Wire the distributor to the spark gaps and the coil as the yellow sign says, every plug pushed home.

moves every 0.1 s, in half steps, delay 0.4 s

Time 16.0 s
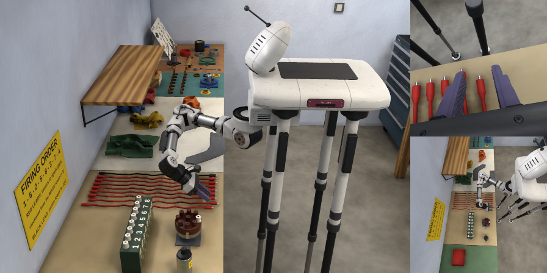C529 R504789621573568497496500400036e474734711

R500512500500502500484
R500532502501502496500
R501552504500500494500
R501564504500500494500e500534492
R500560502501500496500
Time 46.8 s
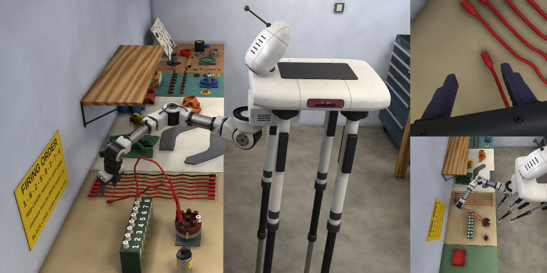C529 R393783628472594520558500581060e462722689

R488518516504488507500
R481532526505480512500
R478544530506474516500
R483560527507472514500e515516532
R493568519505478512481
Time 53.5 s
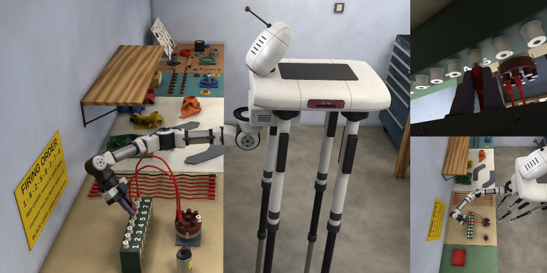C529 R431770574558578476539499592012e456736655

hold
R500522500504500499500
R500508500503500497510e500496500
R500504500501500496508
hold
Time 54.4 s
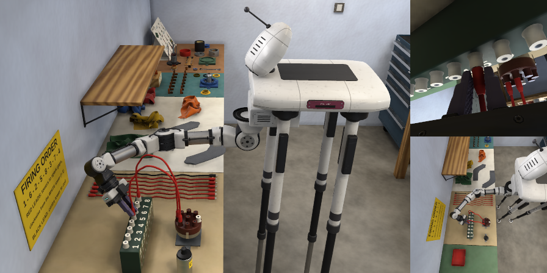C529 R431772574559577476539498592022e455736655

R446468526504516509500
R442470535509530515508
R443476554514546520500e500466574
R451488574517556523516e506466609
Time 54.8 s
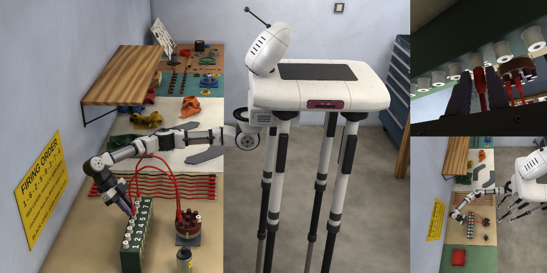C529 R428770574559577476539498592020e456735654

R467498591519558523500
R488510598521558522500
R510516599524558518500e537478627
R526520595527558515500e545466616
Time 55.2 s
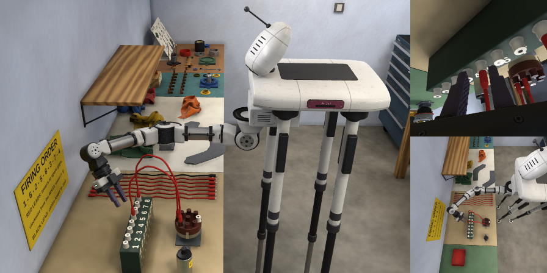C529 R417765583544585470559497580035e455730659

R544520587528558513500
R557518578530558512500
R571518569531558508500
R579518563534558504500e538444545
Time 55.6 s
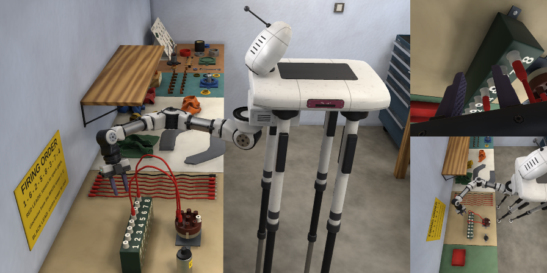C529 R416767602518594471587498550036e460725686

R587518557533556500500e533438527
R592518552533556498500e528436513
R598516545532556494500
R603516542533556490500
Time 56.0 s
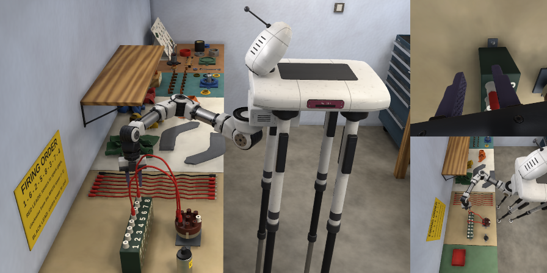C529 R428771618502599487599500512036e470717703

R606516539532554487500e499496496
R607516535531554485500e495508497
R608516529528554480500e495504495
R611518527526556478500e500492494
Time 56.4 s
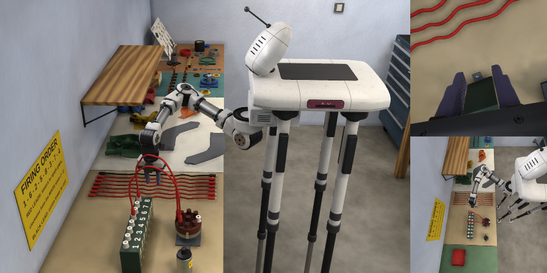C529 R444774627501600506597501478036e476705707

R612518524525556475500e502496500
R610518521523556475500e504504507
R607520518519556472500e507512514
R606524514516558469500e512520526
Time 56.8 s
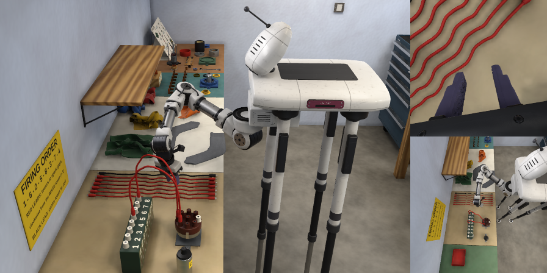C529 R467777635518595525580500439036e476704707

R597528509514560466500
R585534507511560466500
R564538501508556467500
R544540498503550470500
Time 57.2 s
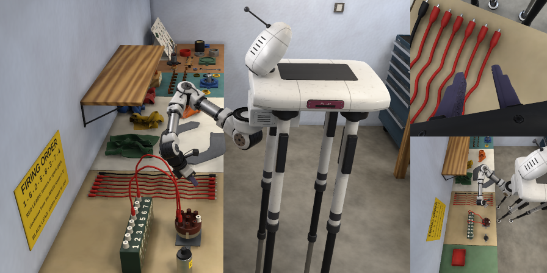C529 R489782639544586526551500414036e477704708

R524534496501538478500
R511526497499528485500
R502514499500514494500e508510508
R500506500
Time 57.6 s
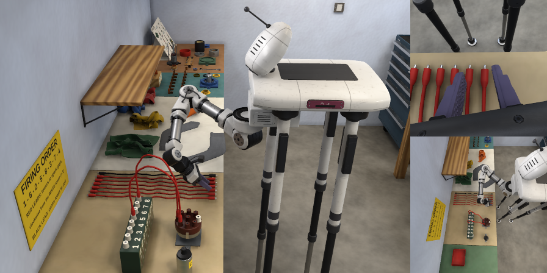C529 R505789640569572509513500401036e481711716

R500502500500500500500
hold
R500500500
R500508500500500500484
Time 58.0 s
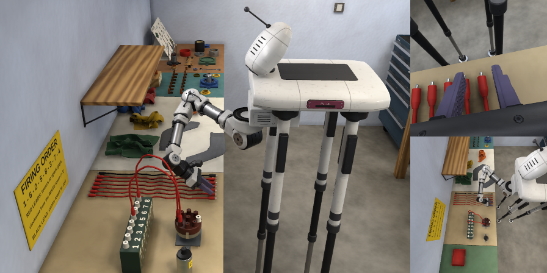C529 R507793640576565497496500400036e484718721

R502524499500500498500
R502540499
R500544498
R500540500500502500500
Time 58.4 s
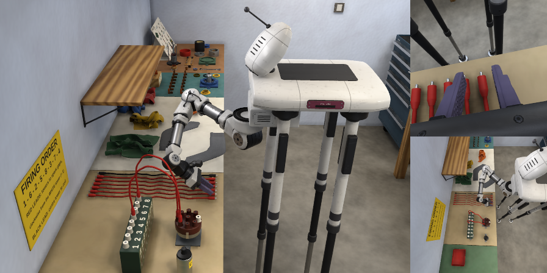C529 R507793640576565497496500400036e484718721

R500530500
R500518500
hold
hold
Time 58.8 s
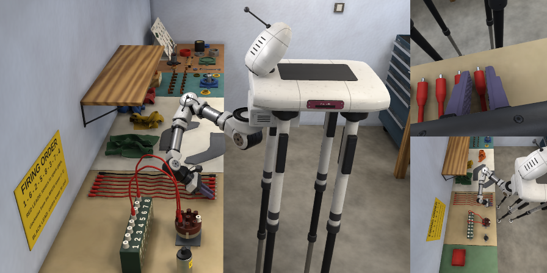C529 R508801640577564497496500400020e482723720

R500502500500500500480
hold
hold
hold
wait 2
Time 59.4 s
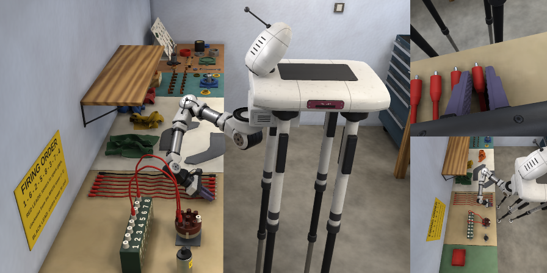C529 R508804640577564497495500400020e482726720

hold
hold
R494484499499500504500
R486466497500500506500e504466501
R479450486501500519500e503442495
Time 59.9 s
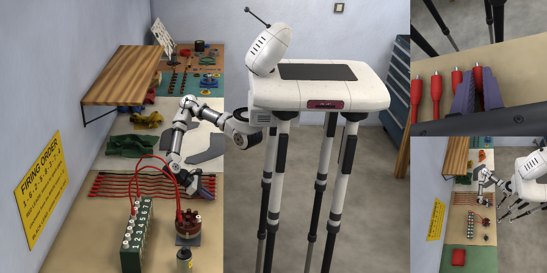C529 R508804640577564497496500400012e482726720

R476446471503500530500e498428483
R473446450503498540500
R474448432504498542500
R475450420504498542500e465446440
R473452417504500542500e462466437
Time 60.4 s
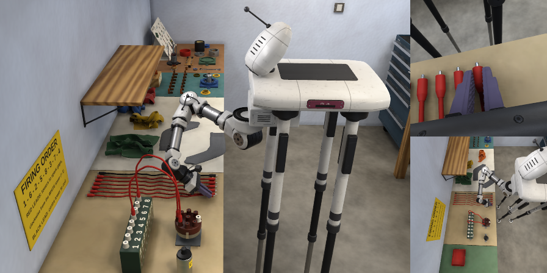C529 R506800639575566497496500400012e482720720

R470450421504500542500e462484439
R467448424503498544500e463486435
R468450428503498546500e462490427
R472454431502498550500e464486421
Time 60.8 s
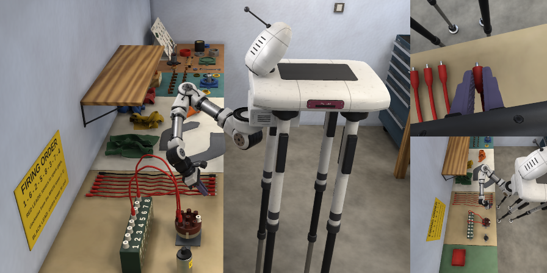C529 R500788626551586500497502400012e478705711

R473458434502498552500e466486413
R473462436503498556500e466490403
R468468438500500558500e469498400
R463476439500500558500e474496397
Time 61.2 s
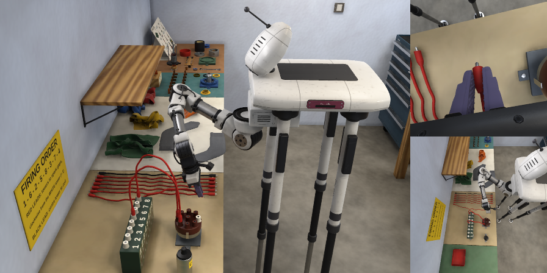C529 R494777611523597503497504400012e470702697

R457482442498500557500e486486400
R454488445498500557500e492490401
R458498454497500553500e497492413
R463510466499500545500
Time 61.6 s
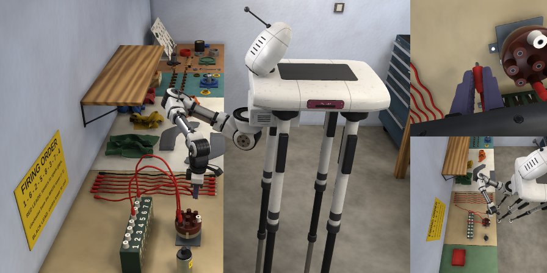C529 R488770598485599504497504400012e464701679

R474518481500500533500
R483520492499500520500
R492514498500500510500
hold
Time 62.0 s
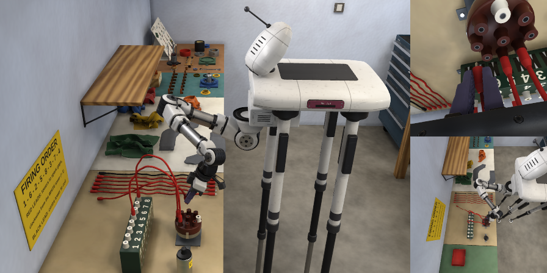C529 R480767587449586503495501400012e461699660

hold
hold
R500500502
hold
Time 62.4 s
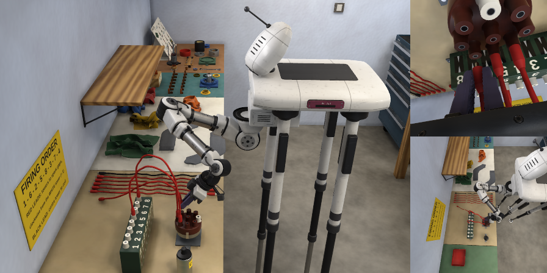C529 R476770584436576503495499400012e462698651

R500502500
R500508500
R500510500
R500510502
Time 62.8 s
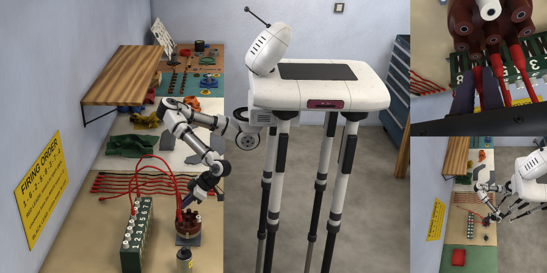C529 R476770584435576503495500400012e462698651

R500510500
R500510500
R500514500
R498516501500500498500
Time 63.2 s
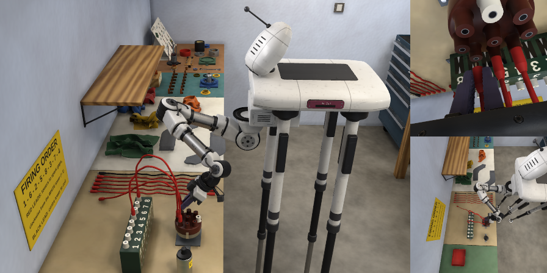C529 R475772584435576503495500400012e462699651

R498524501501500496500
R498530501501500494500e496512501
R498536501502500492500e496514499
R498540501
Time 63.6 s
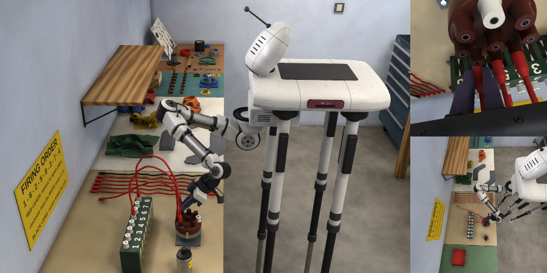C529 R476773584435576503495500400012e461700650

R498542501
hold
hold
R498520501501500494500
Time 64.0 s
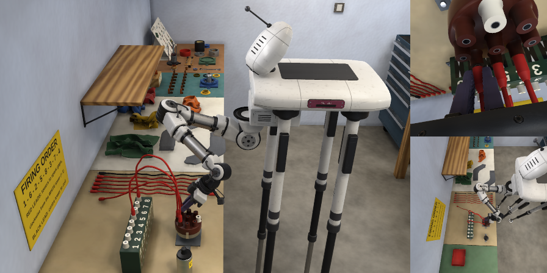C529 R476774584435576503495499400012e461700650

R500506502501500496510
R500504502500500498508
hold
hold
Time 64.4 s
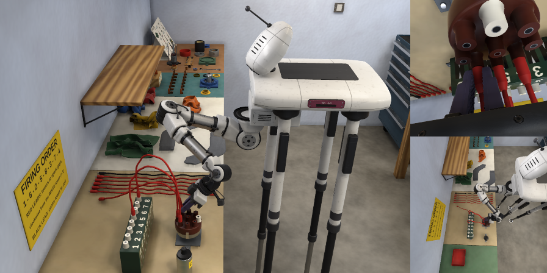C529 R476775584434575503495500400012e461701649

R502498499
R521486497
R544474498501498496500e507486481
R559466502505494481500e503488503
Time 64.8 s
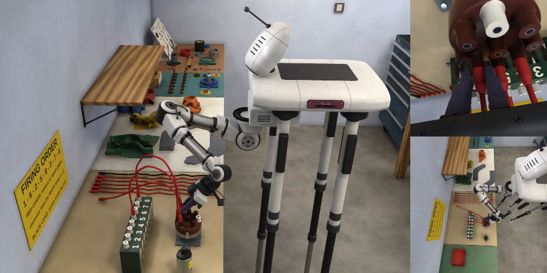C529 R476776584434575503495500400022e461701649

R561466511510486461509e497502536
R546474524518474445500
R523482539523460440530
R494494556526448447500
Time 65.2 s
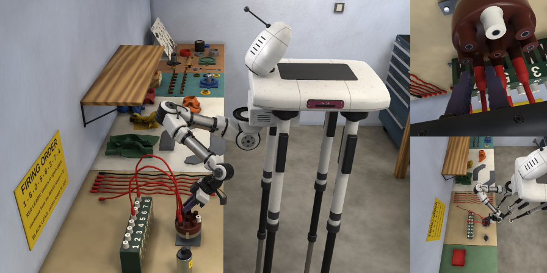C529 R479773584436576503495500400020e461700647

R469502568520440460528
R446508575514436475500
R431512578508434485500
R422514575504432491500e541550634
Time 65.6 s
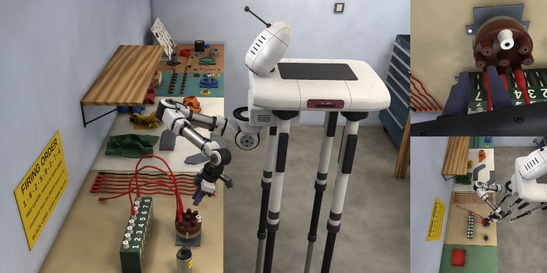C529 R488768587458591504509509401025e460703660

R418512574504432493500
R415508570506434493500
R412504565506434493500
R409500560508432494500
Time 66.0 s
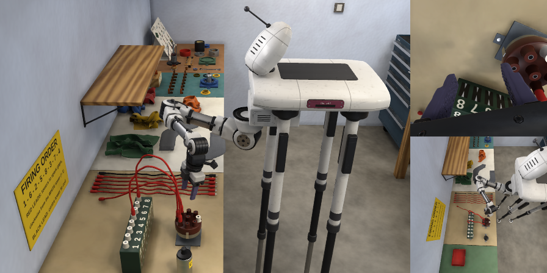C529 R480769603481598504555514418060e462716686

R406496557512432495500e524510535
R403492550516432496500e511494515
R400492545517434498500e500486498
R397494540519434499500e493480488
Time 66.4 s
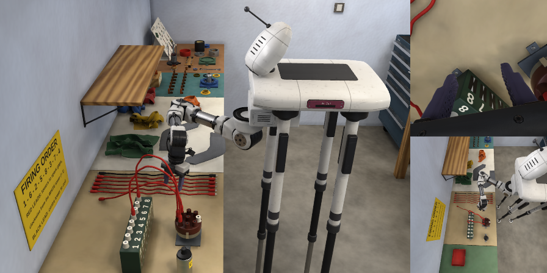C529 R463771617487599499587511451060e471725707

R394496536522434501500e491450479
R389498530524436504500e485446469
R384502527523438506500e481466467
R379508522521438507500e477486461
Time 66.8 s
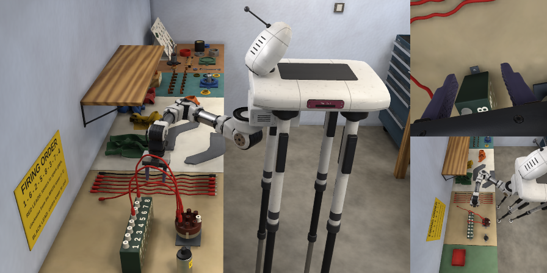C529 R444769627491600503599509496060e474725711

R376516517522438510500e475494459
R375524512522440512500e474500456
R379534507521444514500e475512459
R393548500519450515500e478532466
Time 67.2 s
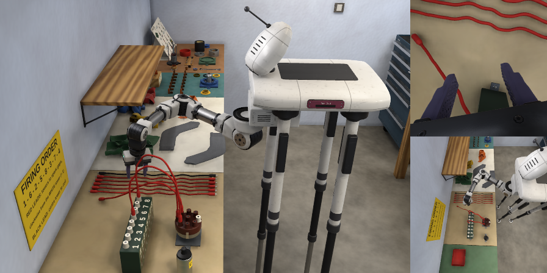C529 R422769634487598513592507539060e471718706

R415560493515456514500
R453562488510470511500
R483554485505484505500
R501534488
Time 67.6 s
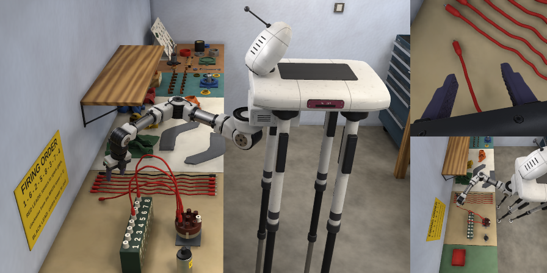C529 R398774638475595520568502573060e467718698

R501514494500498502500
R501502496500498502500
hold
hold
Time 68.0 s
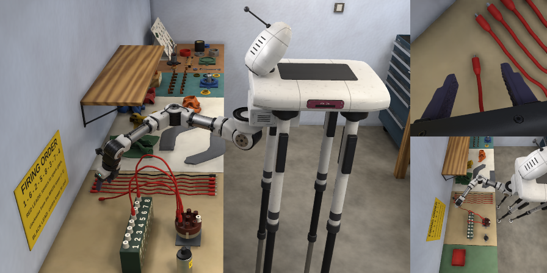C529 R386785637466592521551500586060e464725694

R500500500
R498502501500500500476
R488514505501502502500
R477530511
